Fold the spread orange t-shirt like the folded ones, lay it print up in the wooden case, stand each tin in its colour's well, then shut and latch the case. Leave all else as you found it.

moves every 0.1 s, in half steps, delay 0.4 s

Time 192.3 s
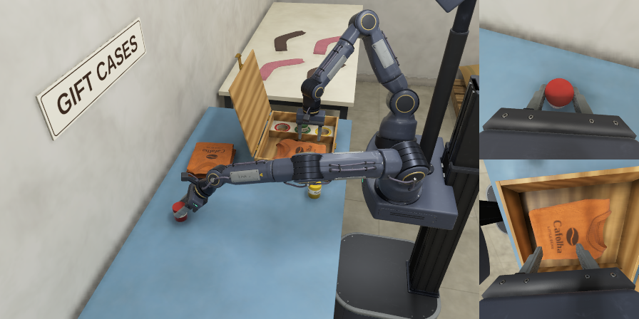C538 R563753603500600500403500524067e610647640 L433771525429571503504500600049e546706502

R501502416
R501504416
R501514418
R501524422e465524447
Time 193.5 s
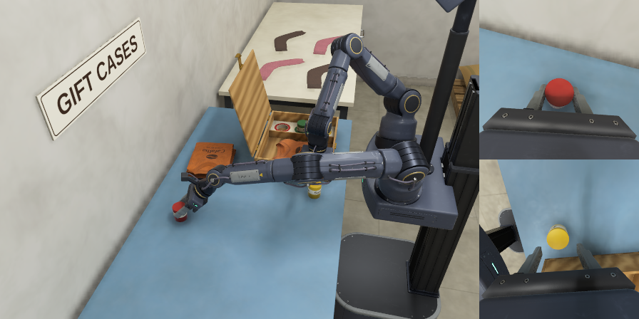C538 R562760553501600501403500525070e592656609 L433771525429571503504500600049e546706502

hold
hold
R504500502
hold
hold
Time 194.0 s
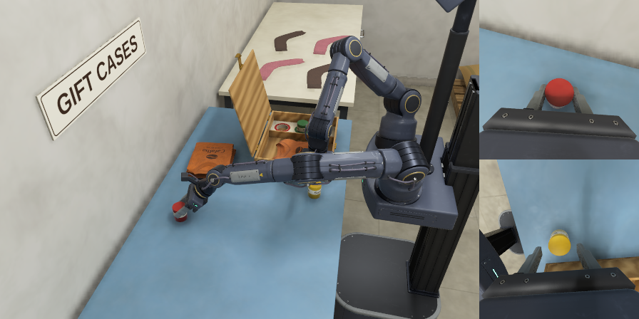C538 R562761551500600500403500525070e591657607 L433771525429571503504500600049e546706502

hold
R500504500
R500510500
R502516502
R502518502
R502522502
R502524500500498502497
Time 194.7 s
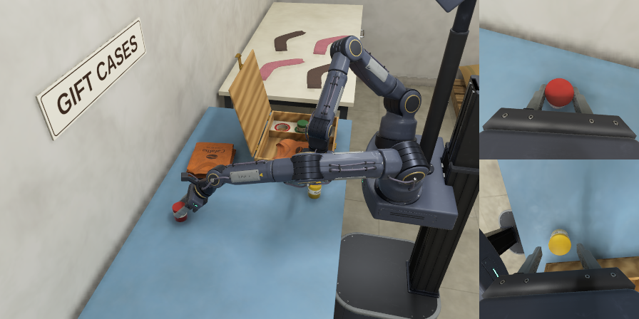C538 R562761551500600500403500525070e591657607 L433771525429571503504500600049e546706502

R502526500
R502524502
R502522502
R502520500
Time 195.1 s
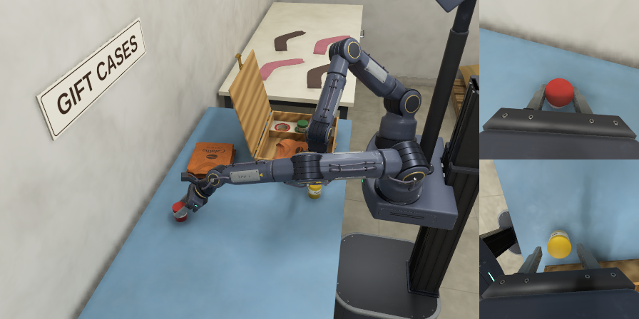C538 R562766551500600500403500525070e589659606 L433771525429571503504500600049e546706502

R502516500498500500500
R500510500
R500506502
hold
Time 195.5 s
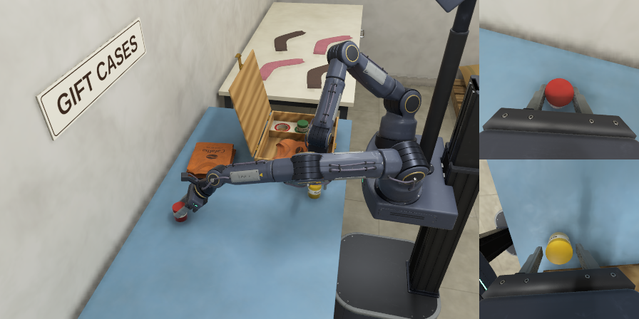C538 R562771551500600500403500524067e588662604 L433771525429571503504500600049e546706502

hold
R502500500500500500495
hold
hold
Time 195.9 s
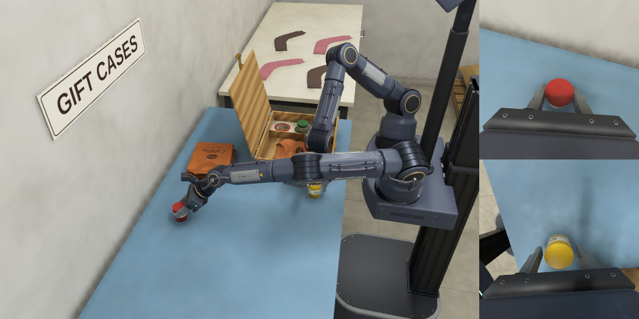C538 R562773551500600499403500524067e587662604 L433771525429571503504500600049e546706502

R502502500500500500495
hold
R502502500500500500495
hold
R502500502500500500495
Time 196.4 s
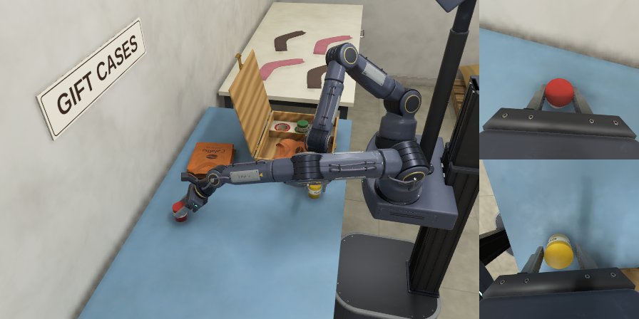C538 R562772551500600499403500524057e587662605 L433771525429571503504500600049e546706502

hold
R502500500500500500495
hold
R502500500500500502495
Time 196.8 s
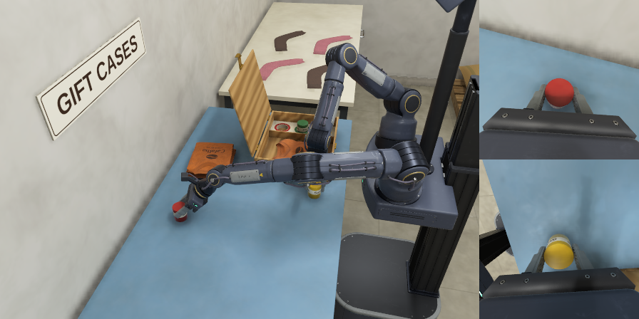C538 R562773551500600500403500524050e587662604 L433771525429571503504500600049e546706502

hold
R502500500500500500500
hold
hold
R502486502
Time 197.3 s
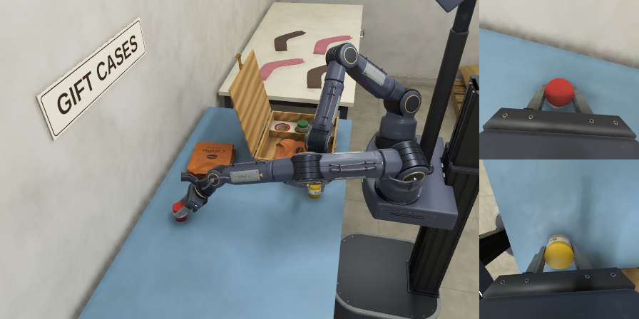C538 R562773551499600500403500524050e587662604 L433771525429571503504500600049e546706502

R502470502
R504454504
R504442506
R504438512
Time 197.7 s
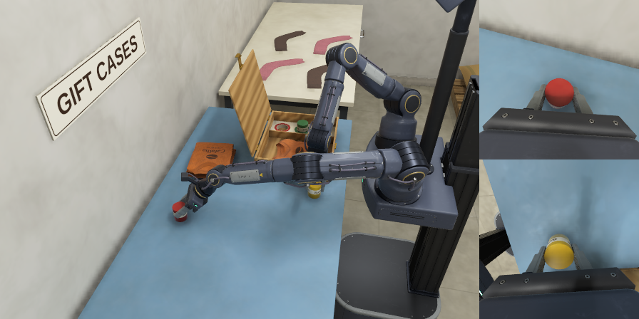C538 R562771551500600500403500524050e588662605 L433771525429571503504500600049e546706502

R506442518
R508448528
R511456540
R513464556
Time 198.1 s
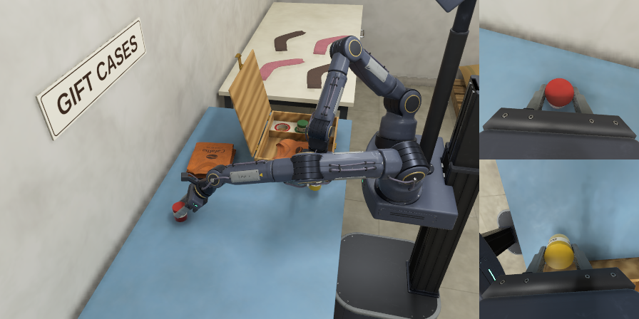C538 R563760552500600499403500524050e592656609 L433771525429571503504500600049e546706502

R513472570
R515482574
R517492572
R517498570
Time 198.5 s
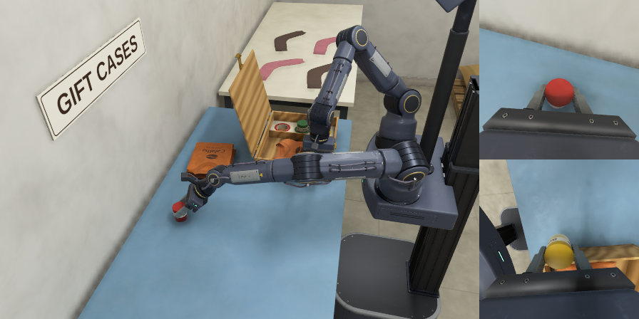C538 R564750559500600499403500524050e597651615 L433771525429570503504500600049e546706502

R515500568
R515502570
R517502570
R519502572
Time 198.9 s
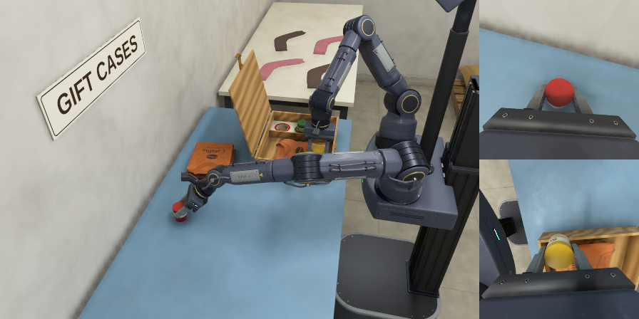C538 R567747575500600499403500524050e605646627 L433771525429571503504500600049e546706502

R517502572
R517502570
R519504572
R519504570
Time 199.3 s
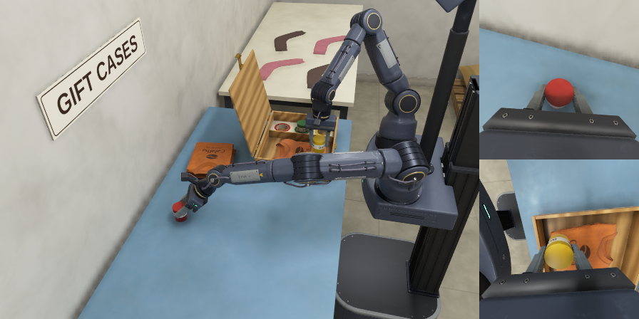C538 R571747593500600499403500524050e616643638 L433771525429571503504500600049e546706502

R517504570
R519504572
R519504568
R517504566
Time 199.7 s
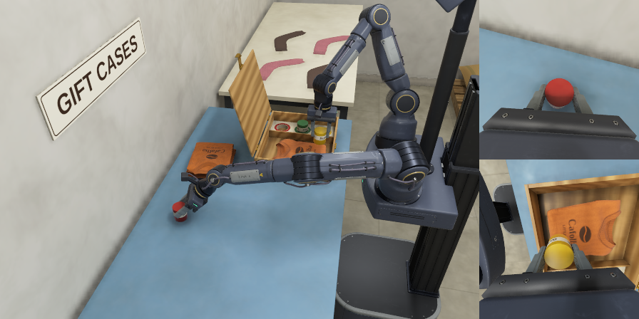C538 R574747608500600499403500524050e625641644 L433771525429571503504500600049e546706502

R519506568
R519510564
R519514562
R517524564
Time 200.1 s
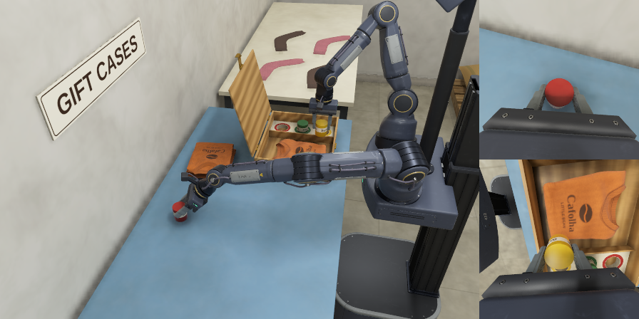C538 R577748622500600499403500524050e631640648 L433771525429571503504500600049e546706502

R517532560
R517536554
R515534546
R513528538
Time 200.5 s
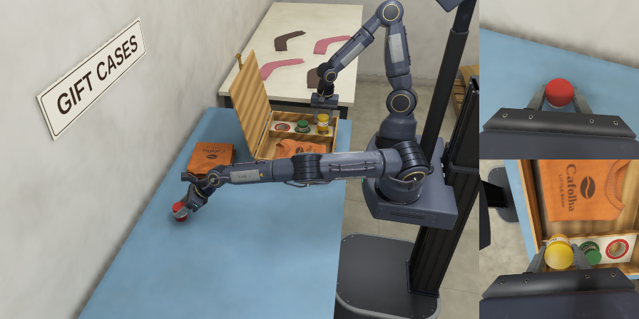C538 R581751636500600499403500524050e638640650 L433771525429571503504500600049e546706502

R510518526
R506510512
hold
hold
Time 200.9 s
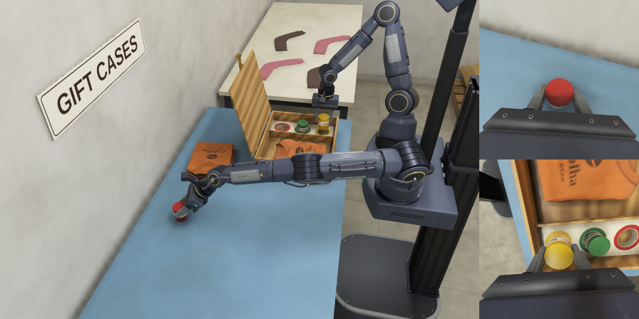C538 R584759648500600499403500524050e637642654 L433771525429571503504500600049e546706502

R502500500
hold
R502504500
R502510500
R504512500e496508510
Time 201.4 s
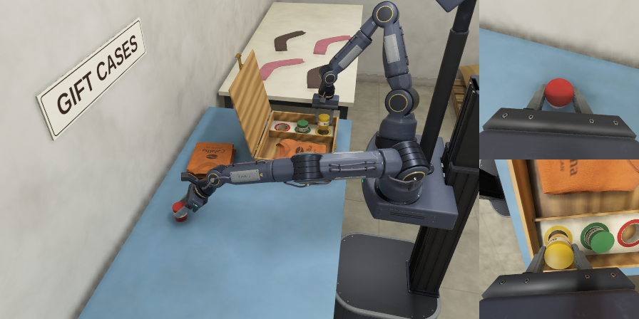C538 R585760650500600500403500524050e637643655 L433771525429571503504500600049e546706502

R504512500
R504512500
R502512498
R502512498
R502512500
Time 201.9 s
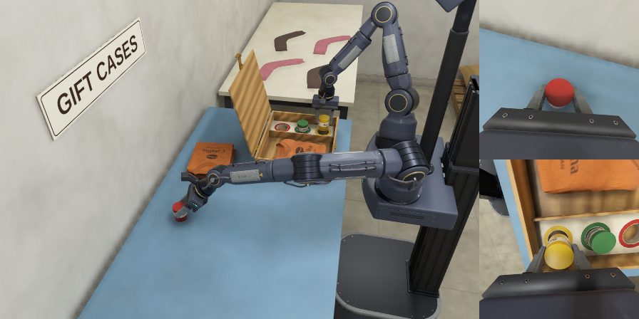C538 R585762650500600500403500524050e636644656 L433771525429571503504500600049e546706502

R502512500
R502512500
R502514500
R502512500
